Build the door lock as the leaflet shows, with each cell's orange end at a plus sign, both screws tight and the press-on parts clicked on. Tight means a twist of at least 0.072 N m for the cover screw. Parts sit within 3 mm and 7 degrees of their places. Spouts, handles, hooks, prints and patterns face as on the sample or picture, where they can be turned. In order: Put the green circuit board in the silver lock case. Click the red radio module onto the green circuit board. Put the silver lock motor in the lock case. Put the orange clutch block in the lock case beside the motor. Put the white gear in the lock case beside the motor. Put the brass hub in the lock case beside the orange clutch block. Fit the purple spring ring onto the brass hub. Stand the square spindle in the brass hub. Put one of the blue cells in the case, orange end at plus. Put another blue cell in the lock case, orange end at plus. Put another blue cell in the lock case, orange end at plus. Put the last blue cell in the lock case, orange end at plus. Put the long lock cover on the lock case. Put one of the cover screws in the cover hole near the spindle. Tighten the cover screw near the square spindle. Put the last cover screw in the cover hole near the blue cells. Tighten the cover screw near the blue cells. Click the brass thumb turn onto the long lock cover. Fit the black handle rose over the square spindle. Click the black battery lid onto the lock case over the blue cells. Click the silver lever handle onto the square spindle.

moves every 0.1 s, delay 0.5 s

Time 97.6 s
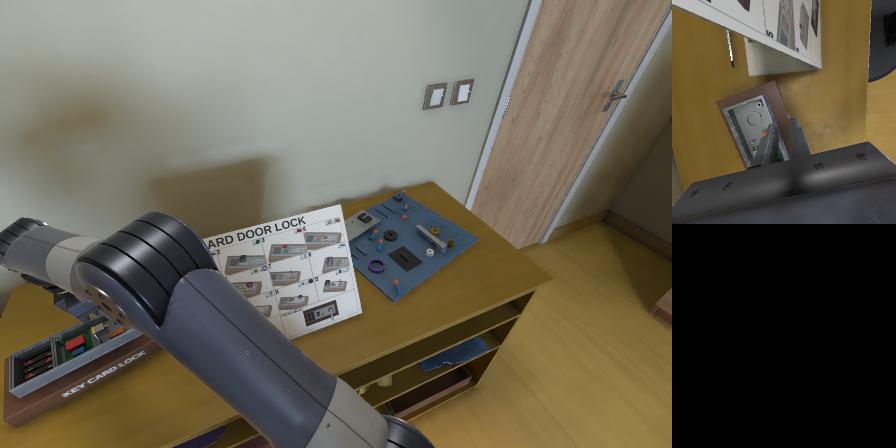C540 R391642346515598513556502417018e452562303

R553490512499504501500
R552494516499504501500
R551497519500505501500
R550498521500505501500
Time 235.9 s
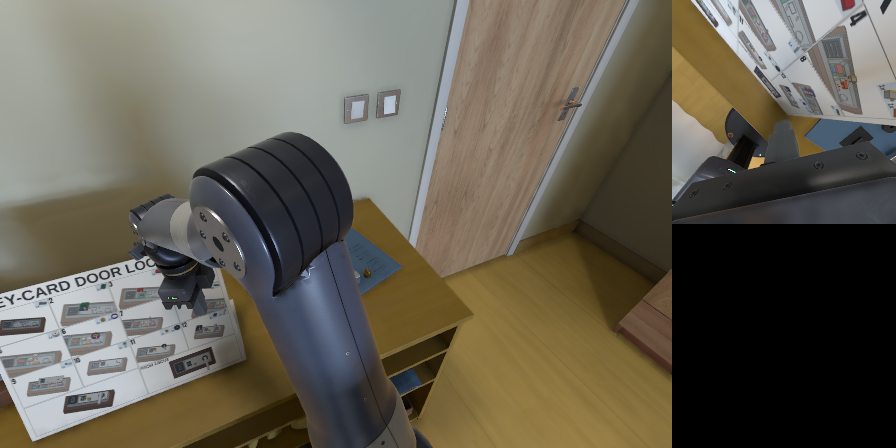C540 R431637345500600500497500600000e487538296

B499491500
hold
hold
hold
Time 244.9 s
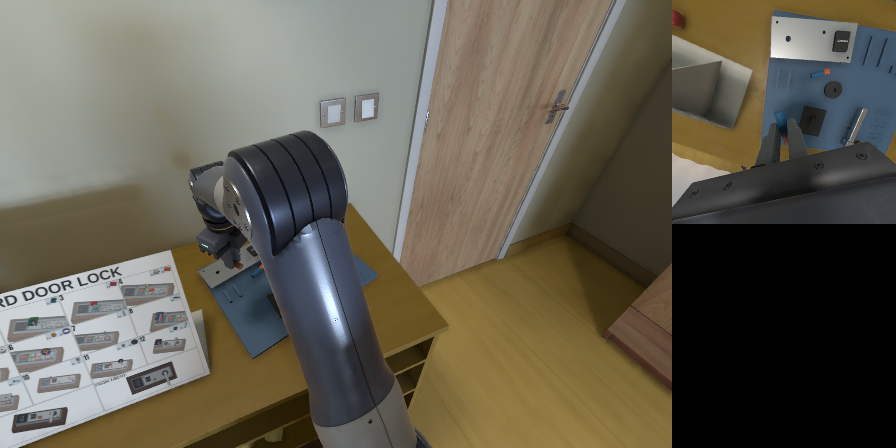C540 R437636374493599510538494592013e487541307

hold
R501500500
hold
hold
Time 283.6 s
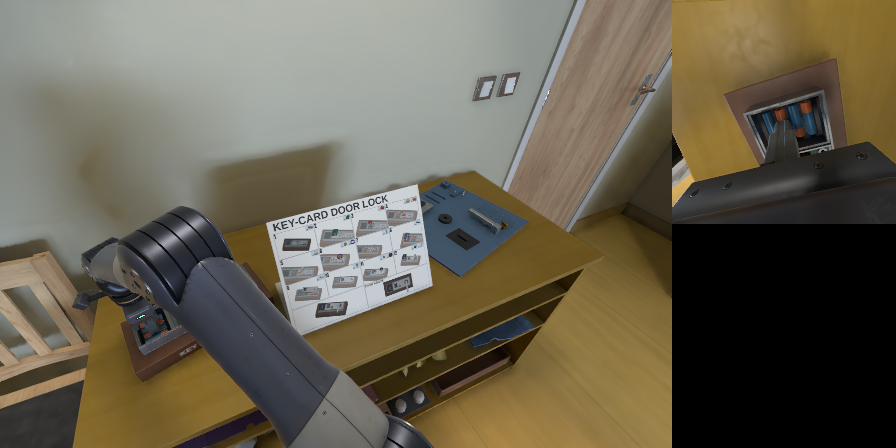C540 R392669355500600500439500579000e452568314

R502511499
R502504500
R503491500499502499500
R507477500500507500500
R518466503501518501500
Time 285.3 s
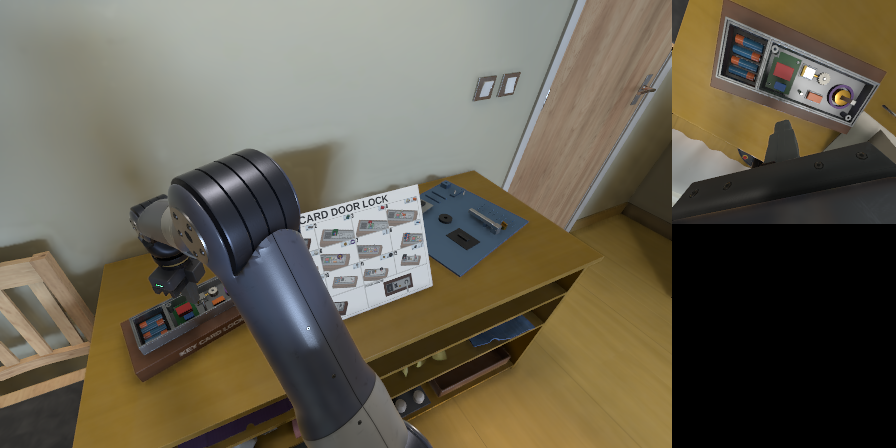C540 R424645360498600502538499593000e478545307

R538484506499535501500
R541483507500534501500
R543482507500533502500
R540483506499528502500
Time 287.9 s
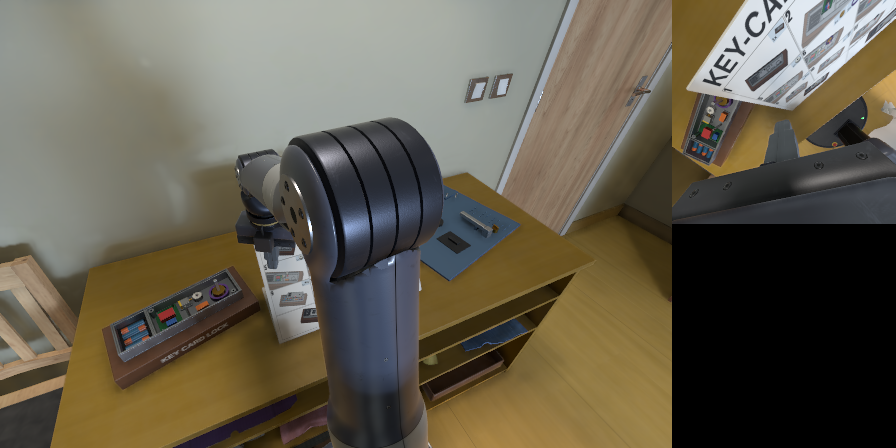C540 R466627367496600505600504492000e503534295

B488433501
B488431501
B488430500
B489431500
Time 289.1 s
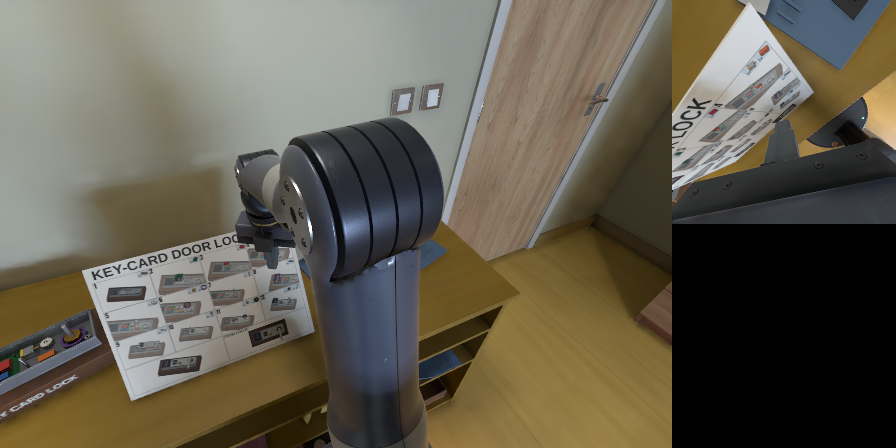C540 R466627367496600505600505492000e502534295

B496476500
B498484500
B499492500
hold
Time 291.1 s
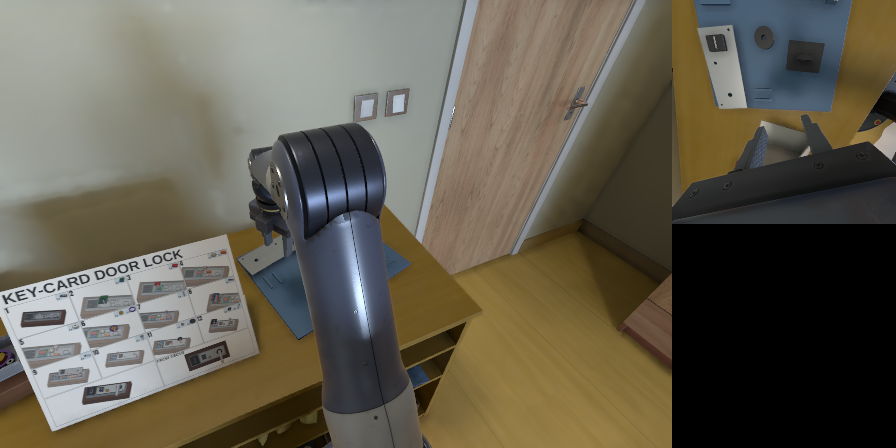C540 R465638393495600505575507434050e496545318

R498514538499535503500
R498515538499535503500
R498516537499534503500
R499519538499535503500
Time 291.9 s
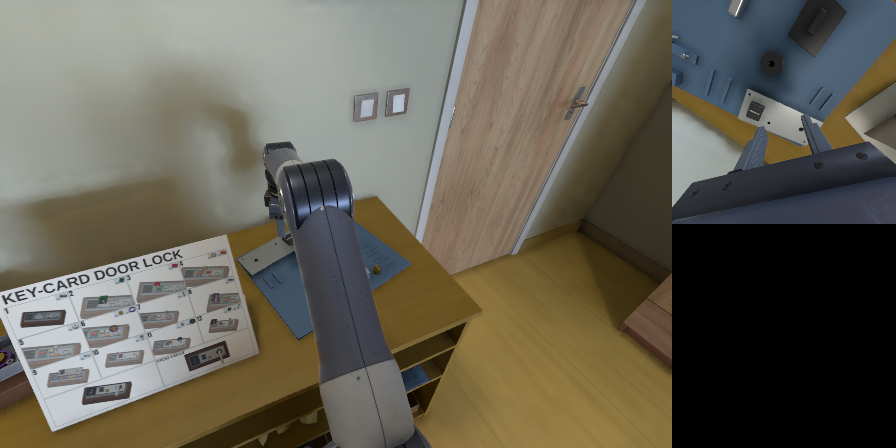C540 R464651427493599507478506403050e491570344

R500526507500512502500
R500517502501505501500
R500507499
hold
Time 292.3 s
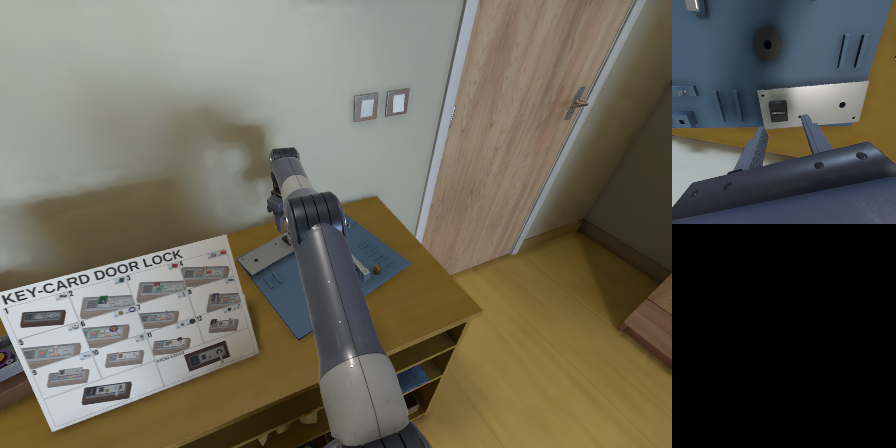C540 R463662440492599508438502422050e490588353

hold
hold
hold
hold
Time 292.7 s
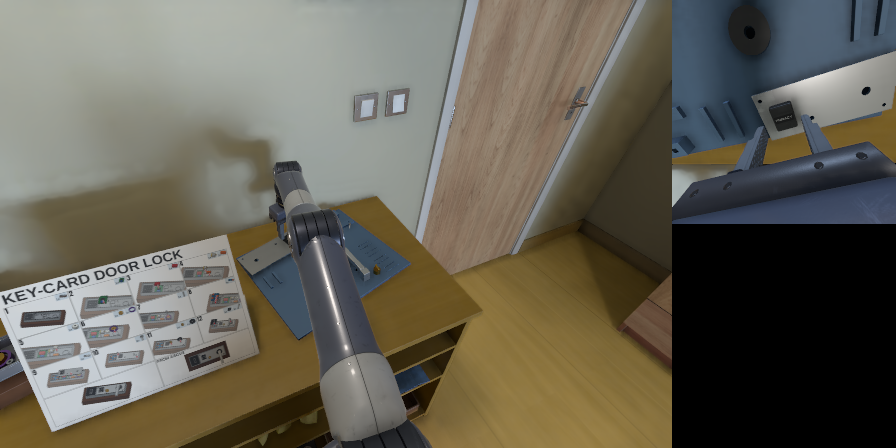C540 R463673443492599509426500433050e490600357

hold
R500498499
hold
hold
R501499499
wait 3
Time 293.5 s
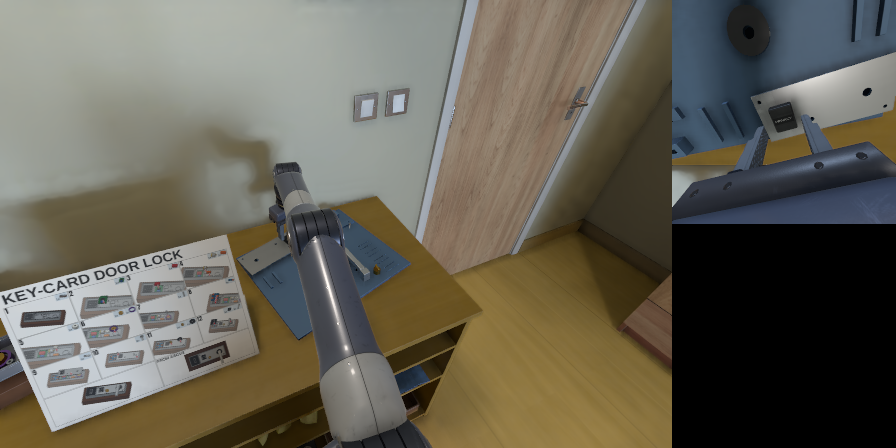C540 R463673443492599509426500433050e490600357

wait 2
R500503499
R500506499
R501507499
R501506499
R501506499
R500507499
R500507499
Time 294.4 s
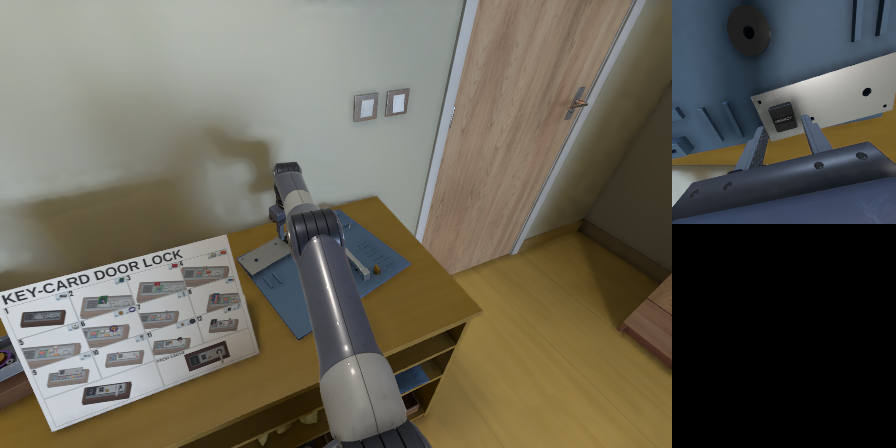C540 R463674443492599509426500433050e490600357

R500506499
R501503499
hold
hold
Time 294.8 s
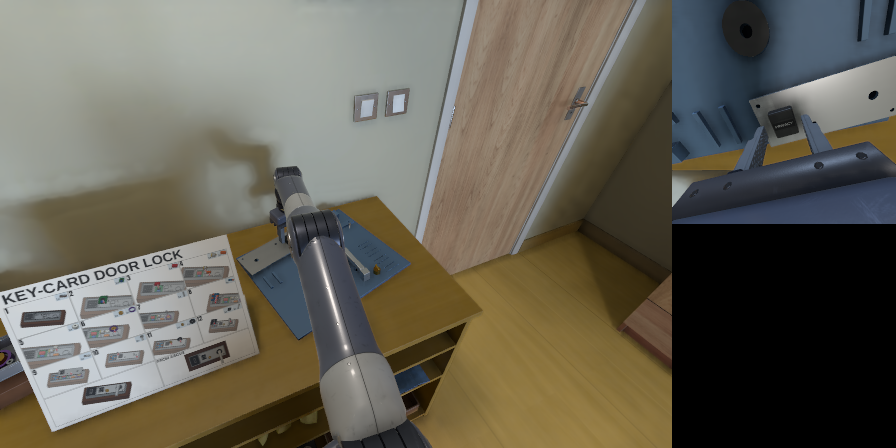C540 R463677443492599509426500433050e490601358

hold
R500499499500500500460
R500499499500500500460
R500499499500500500460
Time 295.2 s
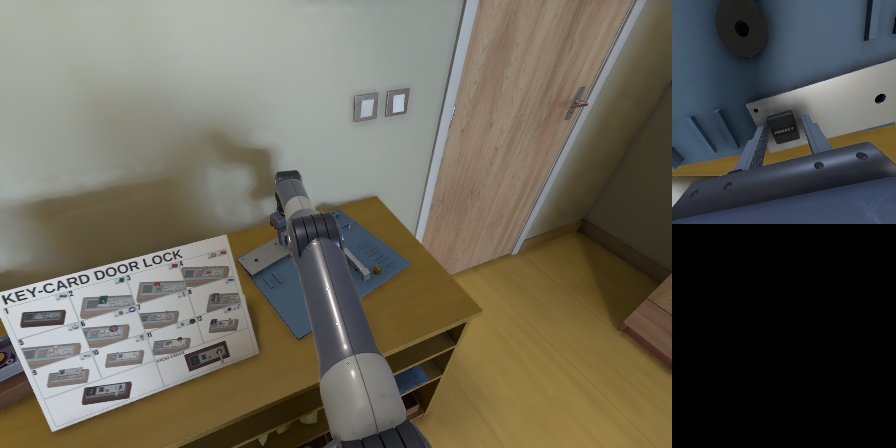C540 R463679443492599509426500433050e489602358

R500499499500500500463
hold
hold
hold
hold
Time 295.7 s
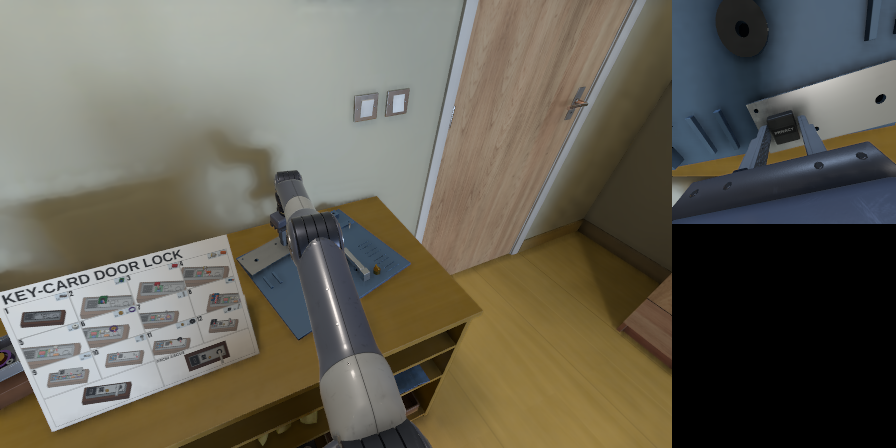C540 R463679443492599509426500433035e489602358

R501493499
R501486499500499500500
R501474498500498500500
R501466493500495499500
R503462480500489499500
R505464465500483498500
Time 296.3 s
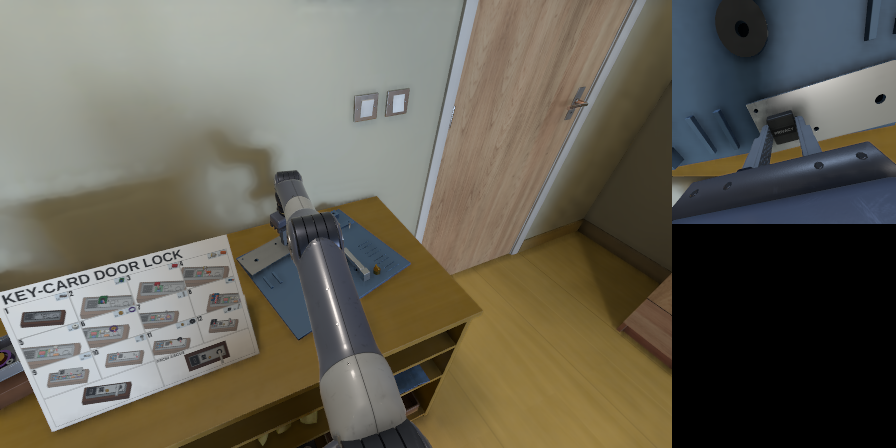C540 R463678443492599509426500433035e489602358

R507467456500478498500
R507472453499476497500
R508475451499474497500
R508476450499472497500
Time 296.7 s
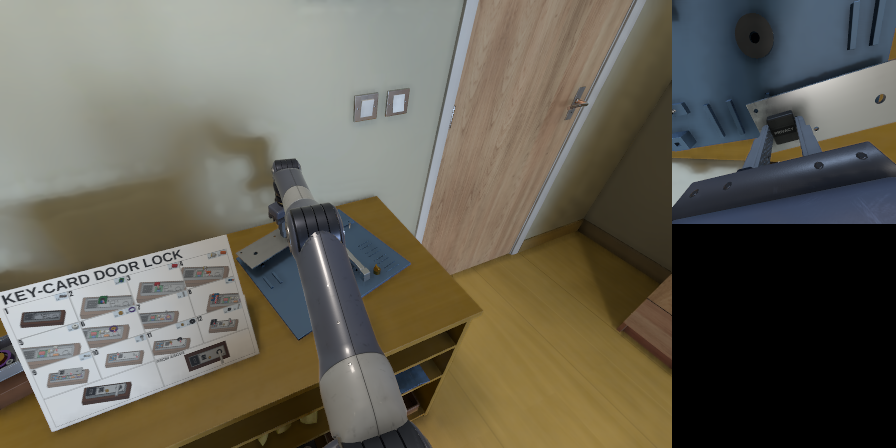C540 R464666439493599509433501426035e490590354

R508476449499471497500
R507477450498471497500
R507477451498470497500
R508477451498471498500
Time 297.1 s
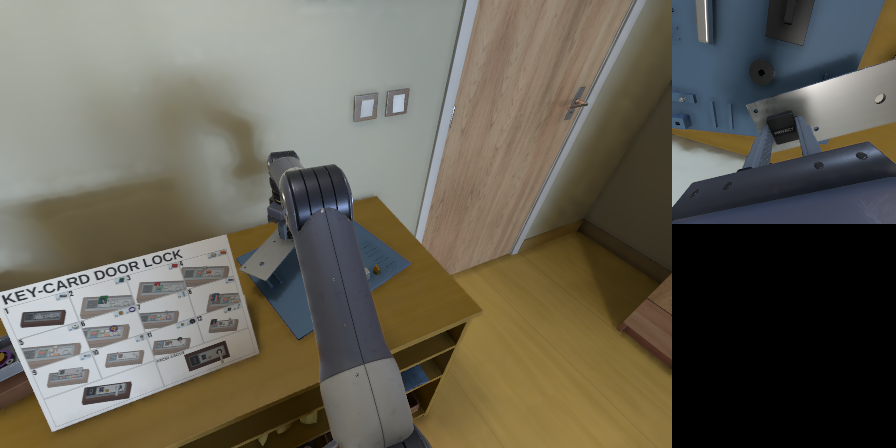C540 R466655423494600507458504409035e492570344

R508477450498472498500
R508477450498473498500
R508477451498475498500
R507477453498478499500
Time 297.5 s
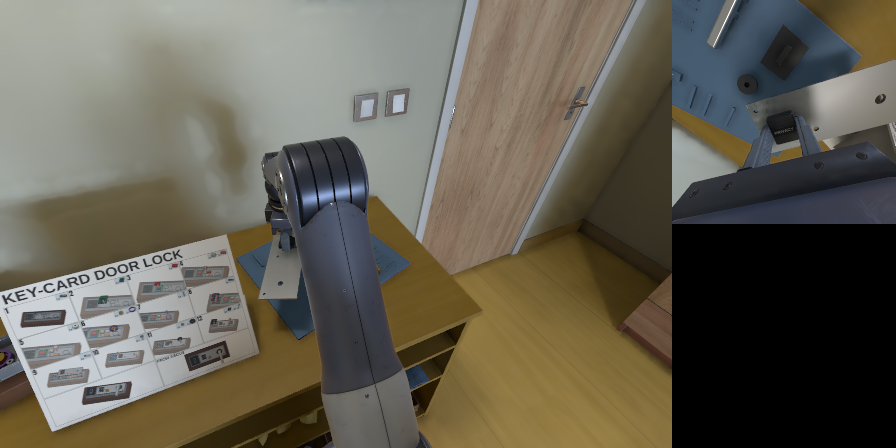C540 R469643398497600504508504400035e496548323

R506479457498482499500
R506484465498487499500
R504491480499492499500
R501496494
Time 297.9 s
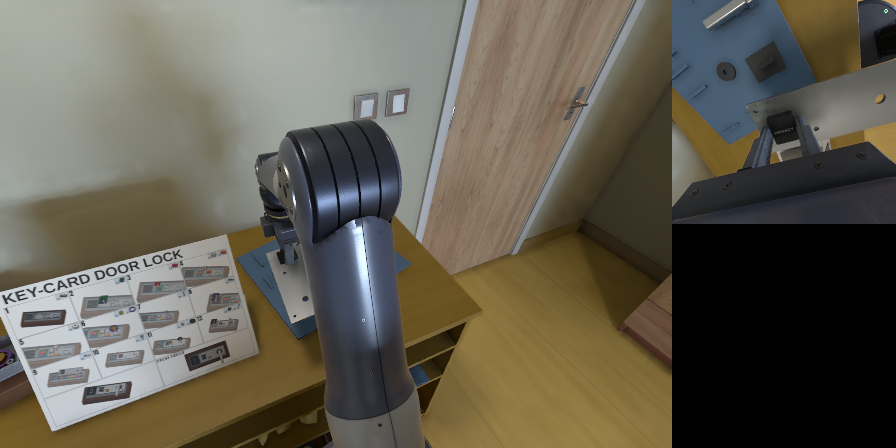C540 R472634377499600502547502412035e500538305

R500499500499500500500
hold
hold
B501504500
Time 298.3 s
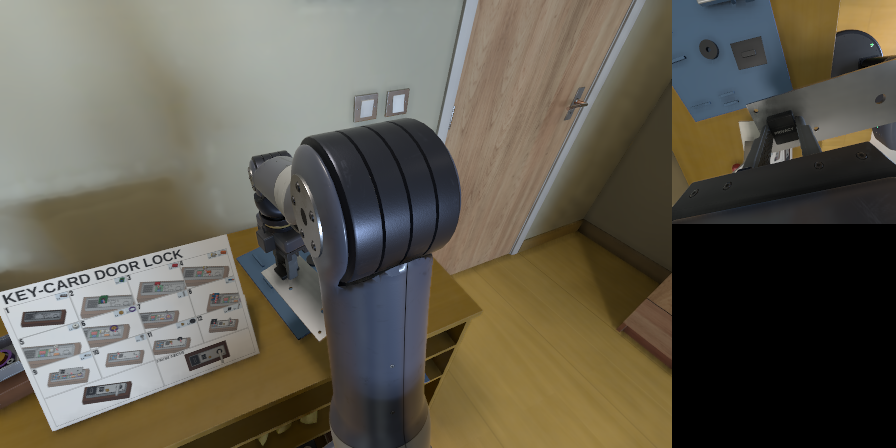C540 R474627362500600501564501423035e505533292

B502512500
B503520500
B505528500
R499499499500500499500 B506535500
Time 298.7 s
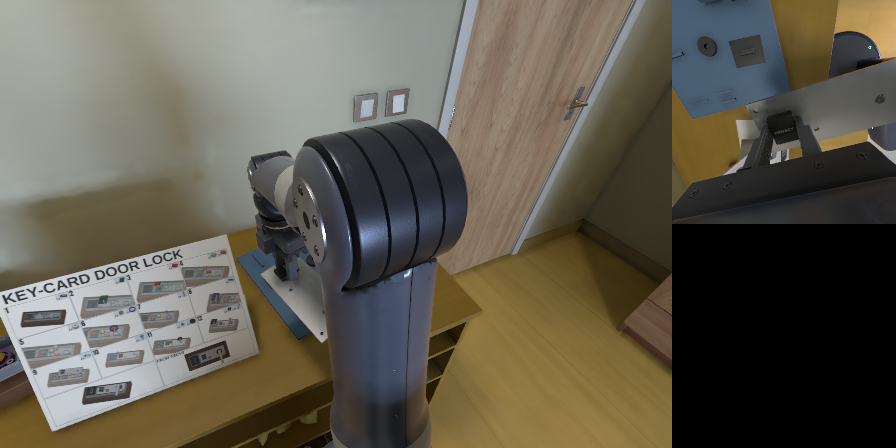C540 R474627362499600500564500423035e505533292

R499499500 B507543500
B508548500
B509554499
B510558499
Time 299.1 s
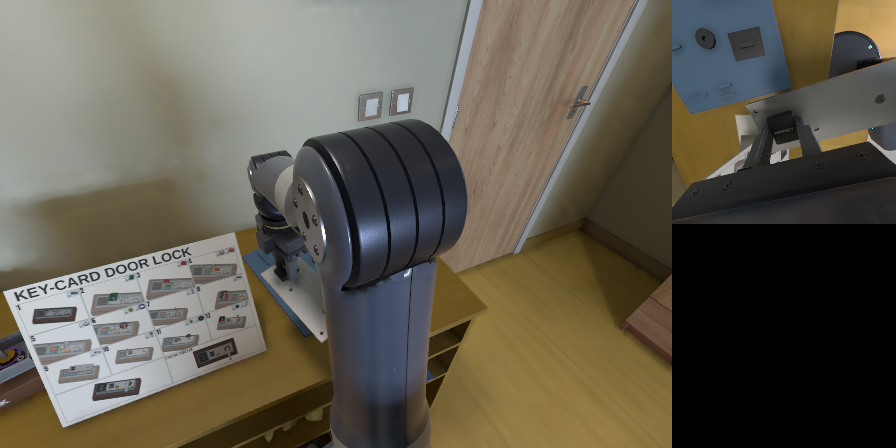C540 R473627362499600500564500423035e505533292

B511562500
B511566500
B511568500
B512570500
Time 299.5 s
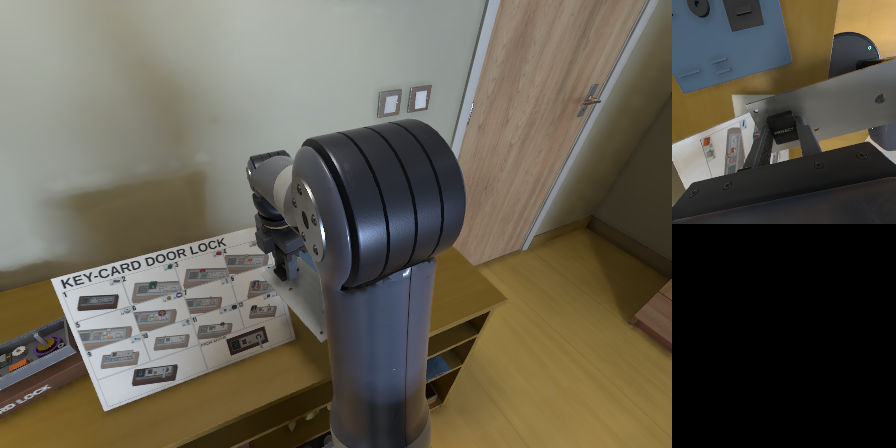C540 R473627362500600500564500423035e505533292

B512568500
B512568499
B511566499
B511564500
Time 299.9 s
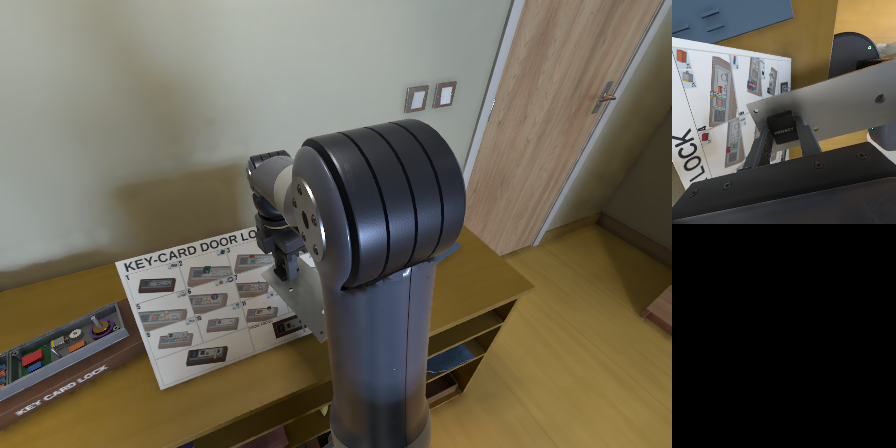C540 R473627362500600500564500423035e505533292

B510559500
B509555500
B508548500
B507542500
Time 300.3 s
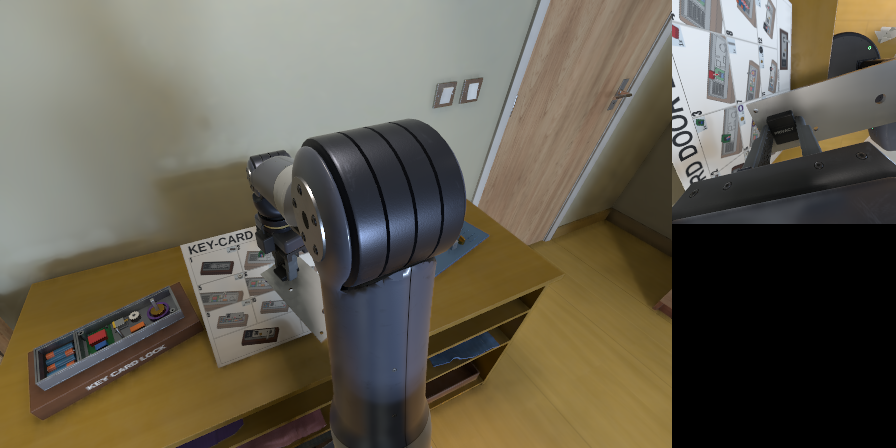C540 R474627362500600500564500423035e505533292

R502499500 B506536500
B505529500
B504521500
B502514500
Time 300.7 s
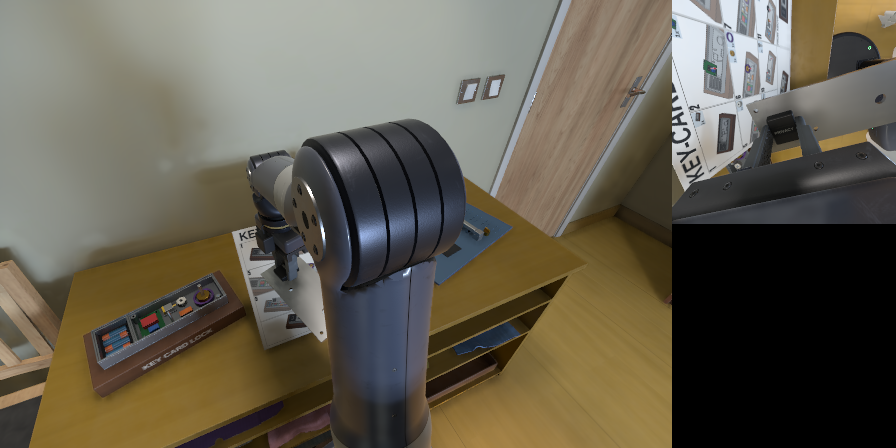C540 R474627362500600500564500423035e508533293

hold
hold
hold
hold
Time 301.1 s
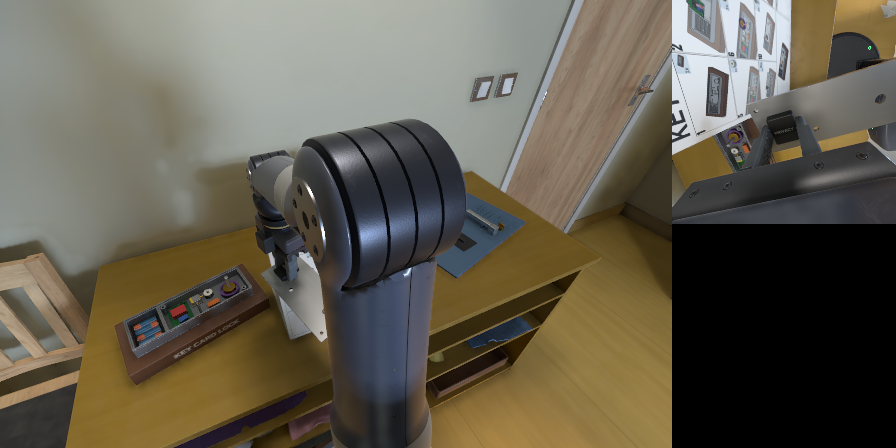C540 R474627362500600500564500423035e505533292

hold
R493499497500497500500
R485499493499494500500
R475499488499490499500
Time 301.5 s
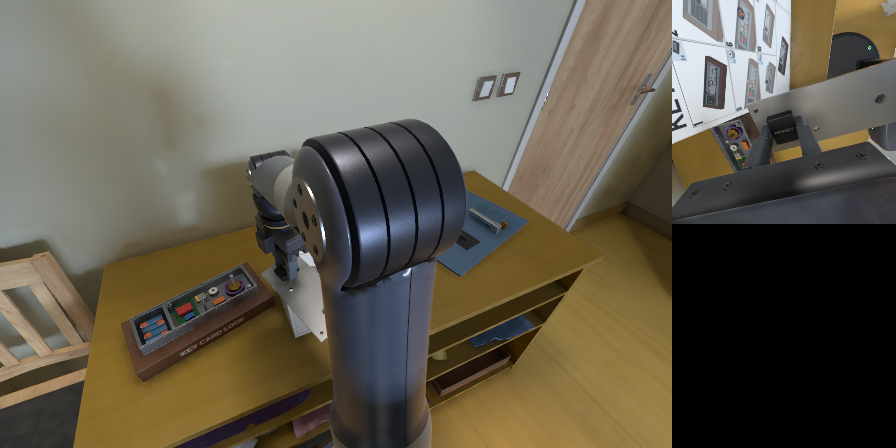C540 R474627362500600500564500423035e505533292

R466500485499485499500
R459500483498479499500
R455499481497476499500
R454499482497474500500
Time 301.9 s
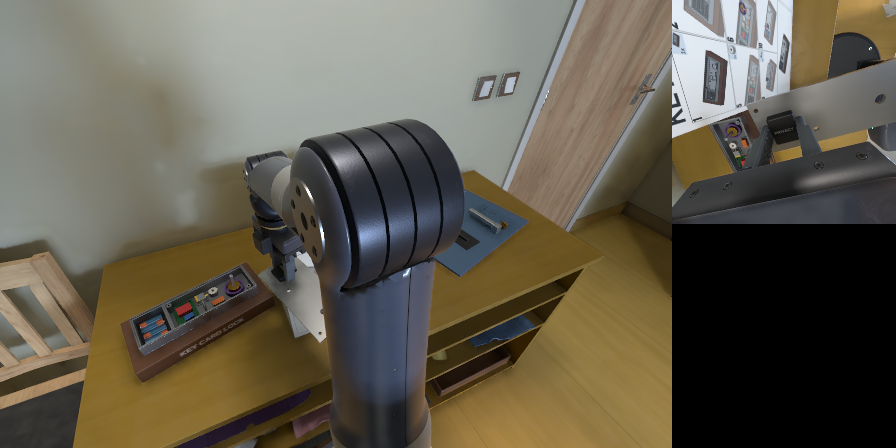C540 R471627361500600500567500425035e504533292

R454501485497472500500
R453503490497471500500
R452505497497470500500
R454508507497470501500
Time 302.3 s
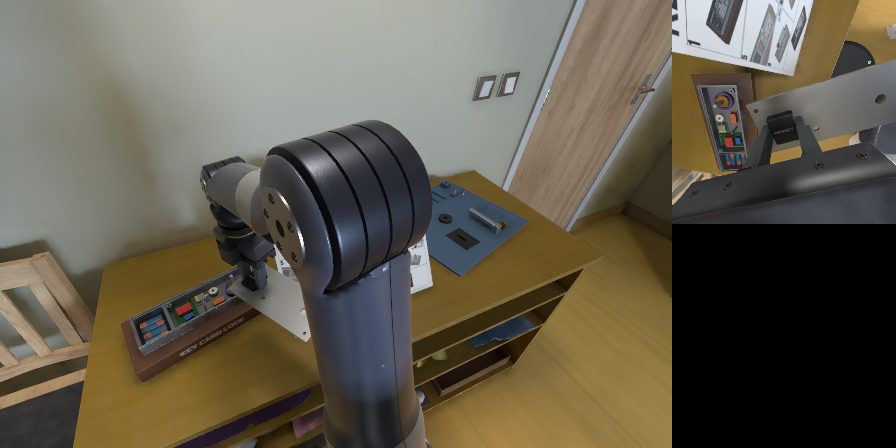C540 R453627354502600498586497449035e498534293

R456511516497471501500
R461514525497472501500
R466518529497473501500
R472524528497475501500
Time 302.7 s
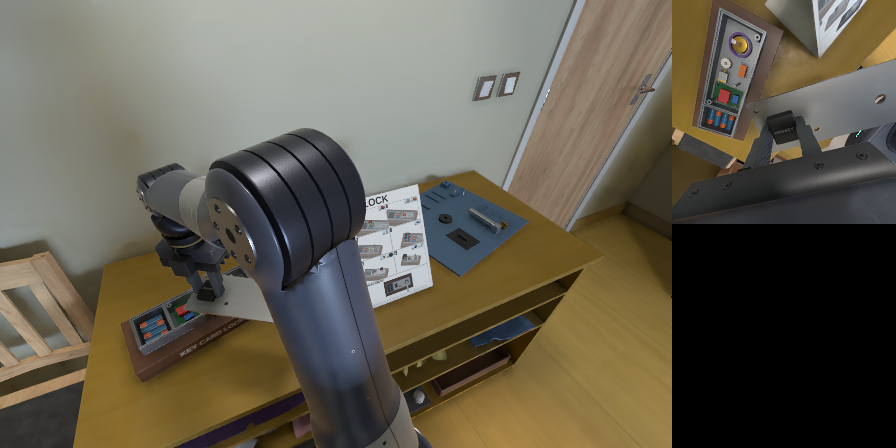C540 R432629350505600495599495491035e486539299

R477531525497477501500
R485533517498482501500
R493531508499488500500
R499523503500494500500
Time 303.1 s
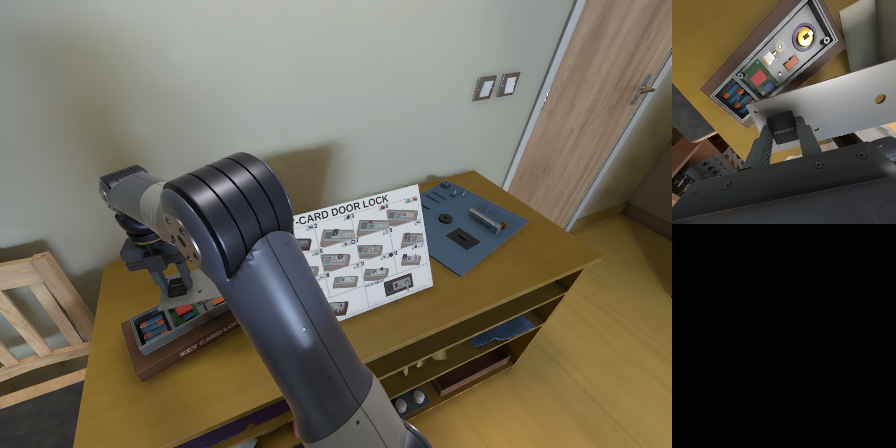C540 R414635360506600492594497534035e471551310

R501515501500498500500
R502506500
R502501500
hold
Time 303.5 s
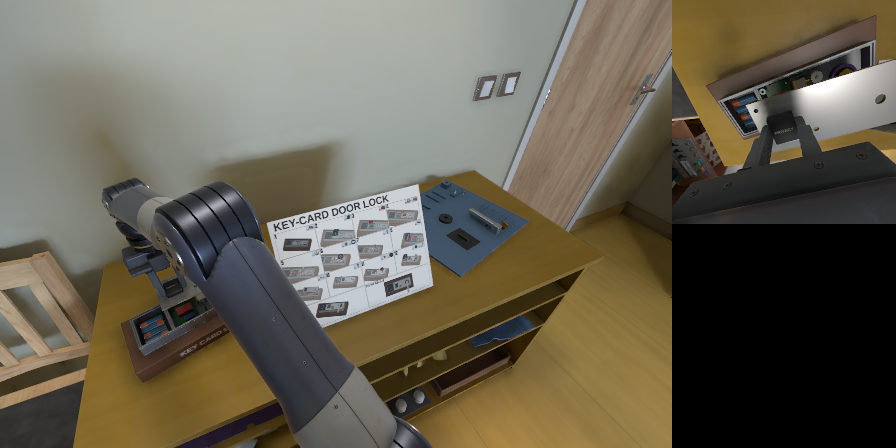C540 R406648367508599490581500558035e462562318

hold
hold
hold
hold
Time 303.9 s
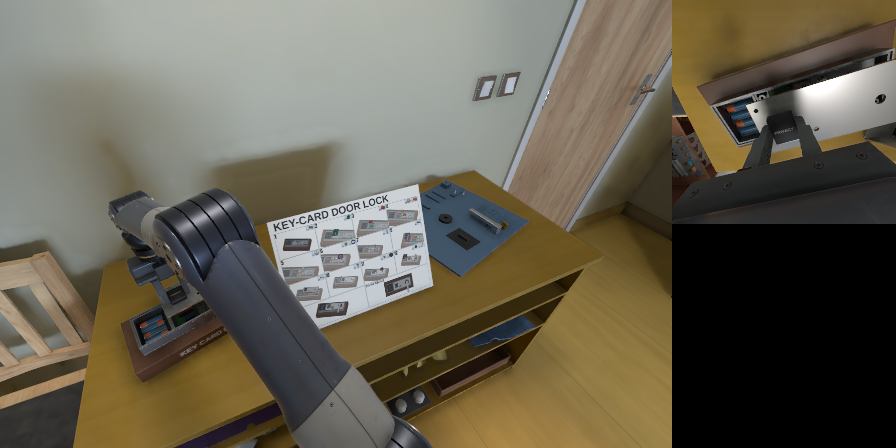C540 R406654368508599490579500561035e460566320

R502499500
hold
R502498500
R502498500501500500500
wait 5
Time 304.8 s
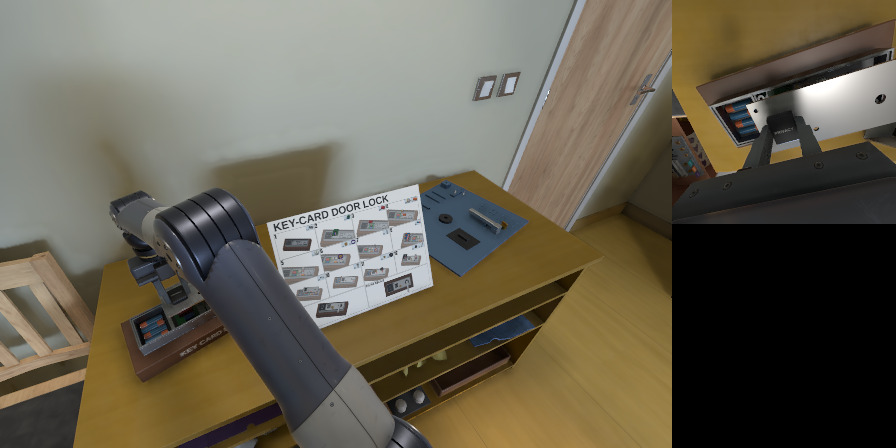C540 R406654368508599490579500561035e460566320

R501500499
R501502499
R501504500
R501504500
R501503500
R501502500
R501503500
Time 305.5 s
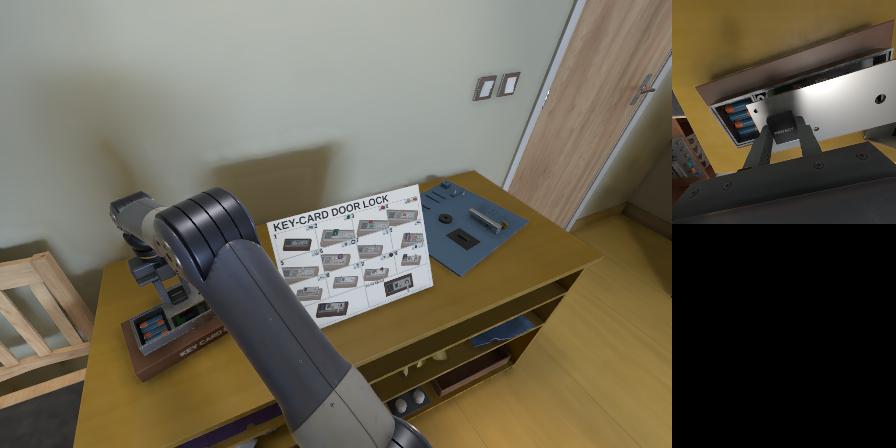C540 R406655368508599491579499561035e460565320

R502503500
hold
hold
R501498499
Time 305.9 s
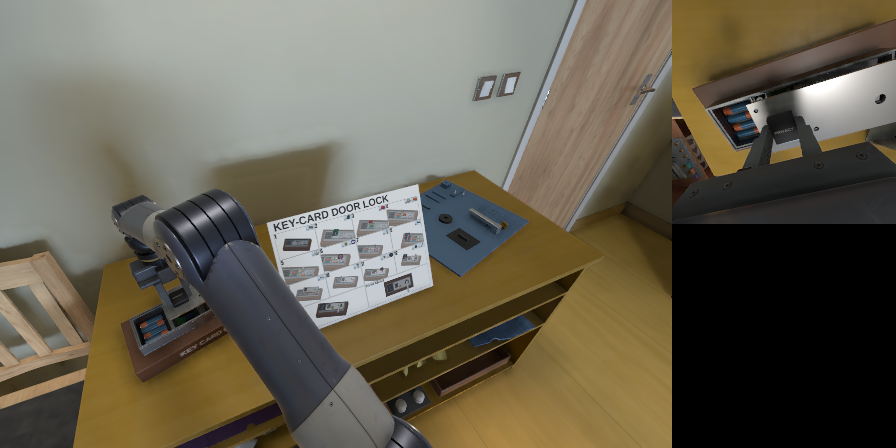C540 R406657368508599491579499561035e460566320

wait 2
R501501500
R501502500
R501503500
R501503500
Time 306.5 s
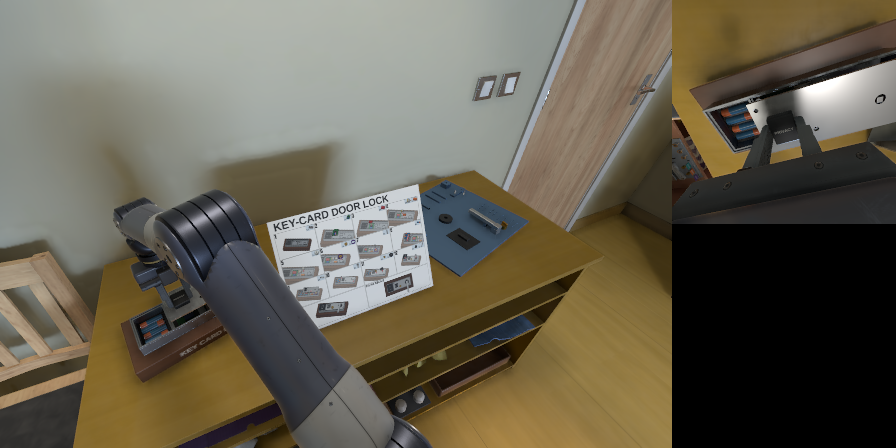C540 R406658368508599491579499561035e460567321

R502503500
R502503499
R501503499
R501503500
hold
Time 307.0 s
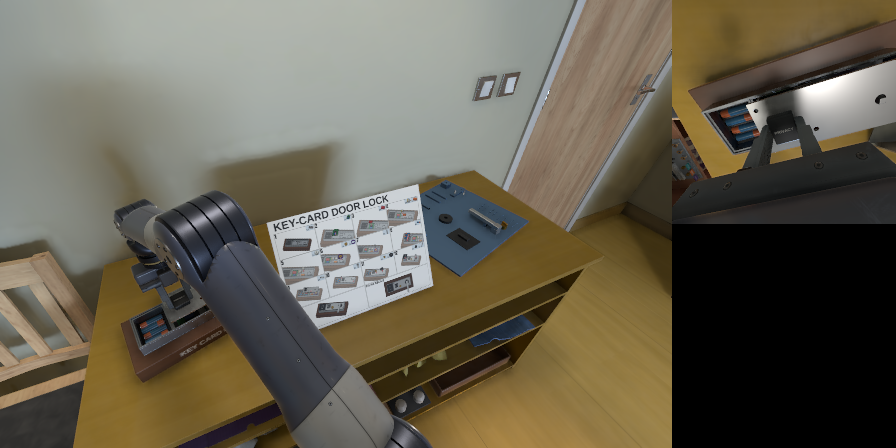C540 R406660368508599491579499561035e459567321

hold
hold
R501498499501500502500
R500499499501500504500
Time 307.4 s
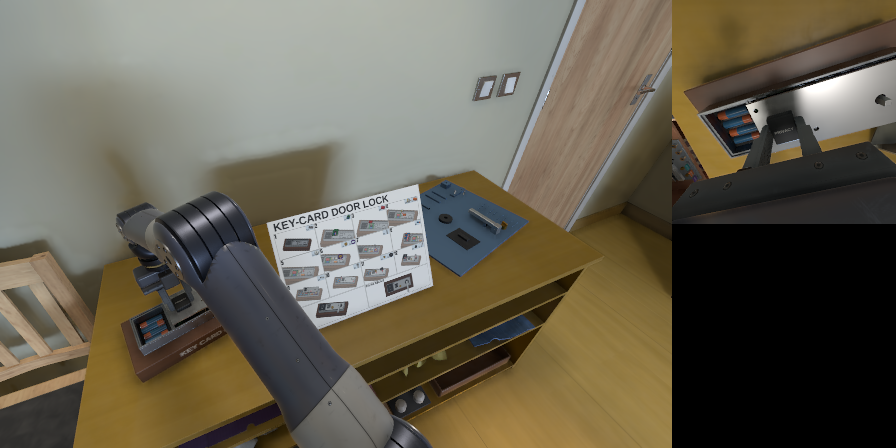C540 R406662368508599491579499561035e459568321

R500500500501500504500
R501502500
R502501500
R503501500500500499500
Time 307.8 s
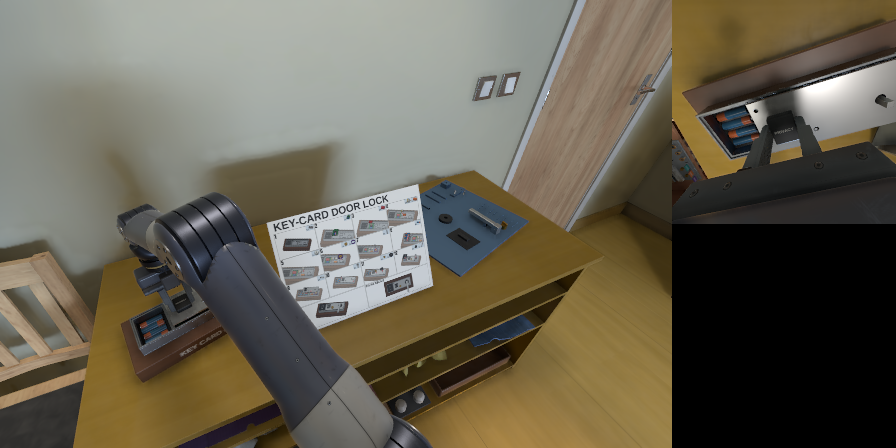C540 R407662368507599491579500561035e459567321

R503501500500500498500
R502503500500500497500
R501503500499500497500
R500503500499500498500
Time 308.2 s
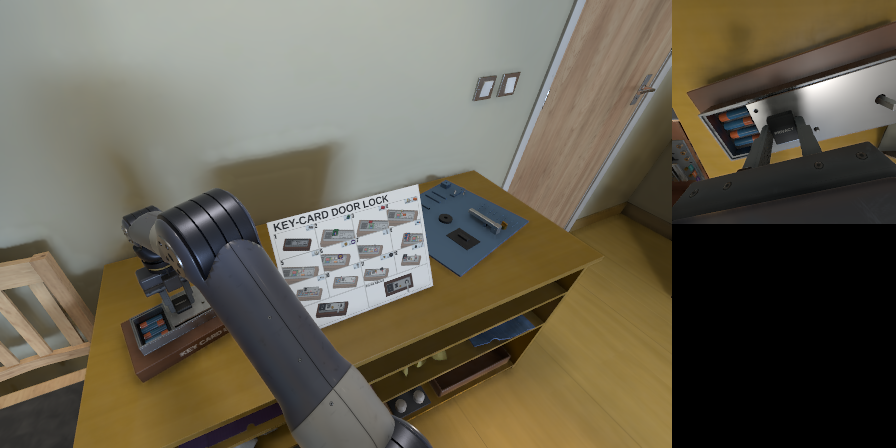C540 R406663368503600492579503561035e460566321

R501501499500500499500
hold
hold
R501501500500500500510
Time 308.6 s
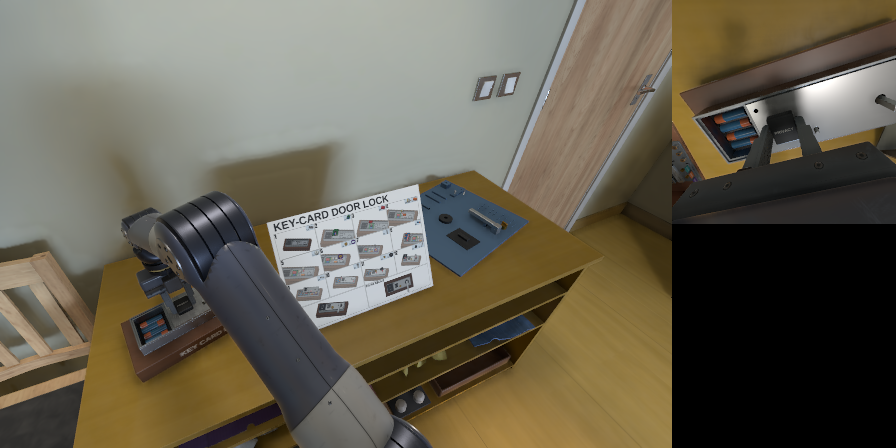C540 R407665368507599491579500561035e459569322

R501501500500500500506
R501501499
hold
hold
hold
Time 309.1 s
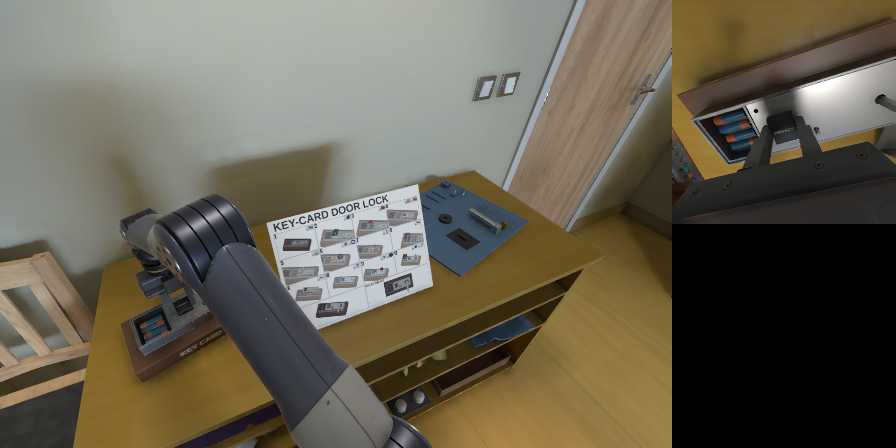C540 R406665368507599491579500561035e458569322

R501496499
R501490499
R501480499
R504473499
R514468494501503500500
R524467490502505500500
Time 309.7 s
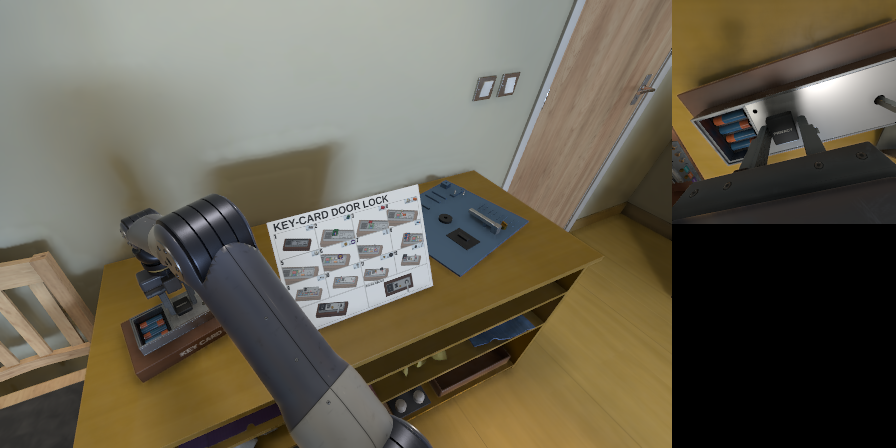C540 R406665368507599491579500561041e458569322

R533470486503507500500
R539475484503508500500
R542479482502508500500
R541481482502507501500
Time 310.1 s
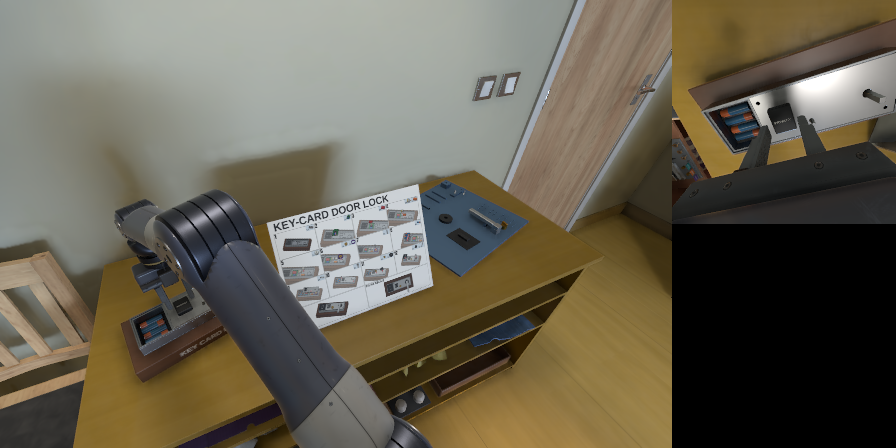C540 R408656367507599491580500560041e462563319

R536484485502506501500
R530487487502504500500
R517493492501502499500
R506497498
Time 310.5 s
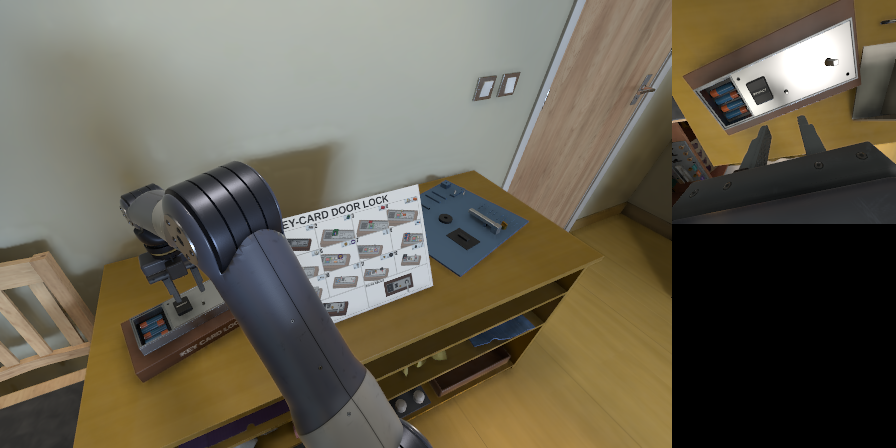C540 R422644361506600495586497551041e475548309

hold
hold
hold
hold
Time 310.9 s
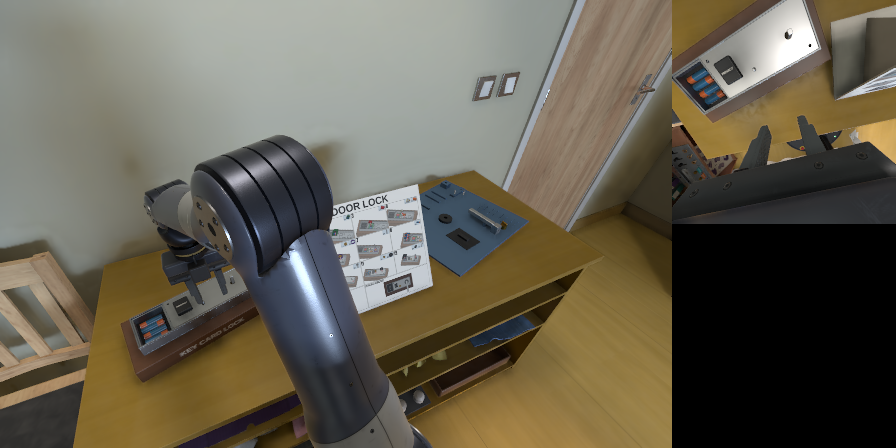C540 R436637355505600497590497544041e485540301

hold
hold
hold
B500498500
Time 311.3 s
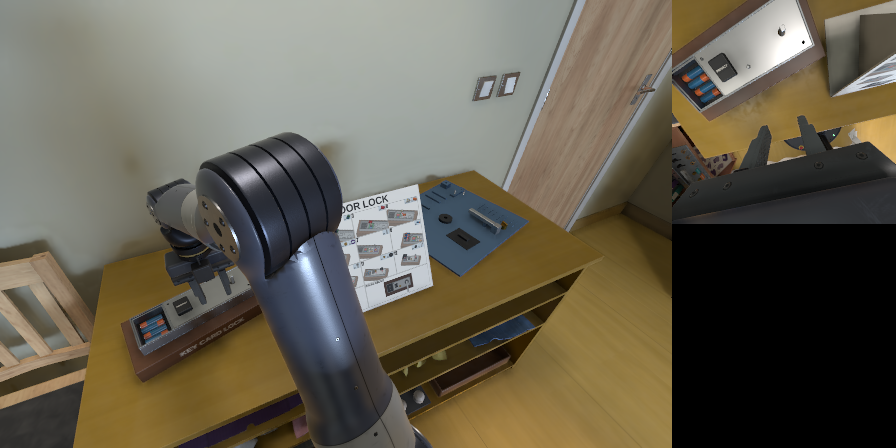C540 R436637355506600497590496544041e485540302

B499494500
R501500500 B498488500
B497482500
B496475500
B495469500
B494464500
B493459500
B493454500
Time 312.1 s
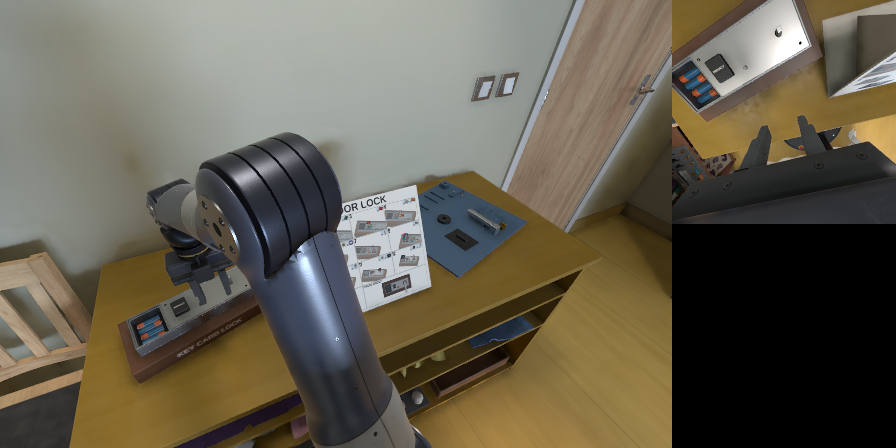C540 R436637355506600497590496544041e487540302

B492449500
B491445500
B490440500
B490437499
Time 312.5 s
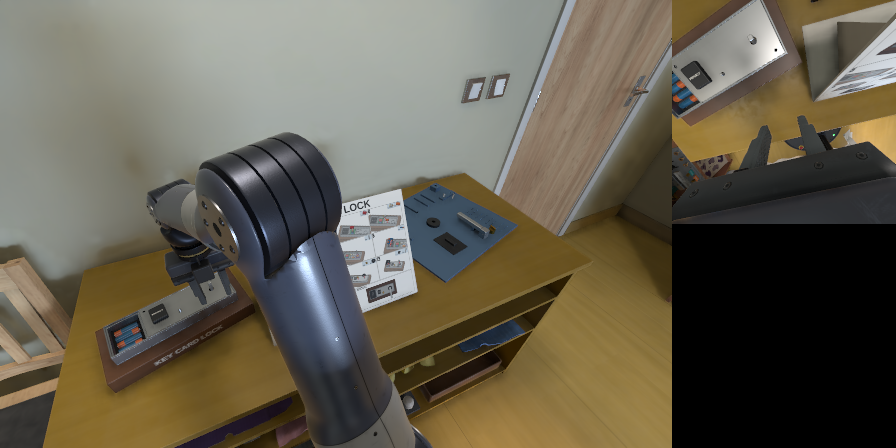C540 R436637355506600497590496544041e488540303

B489434499
B489433500
B489431500
B489429500
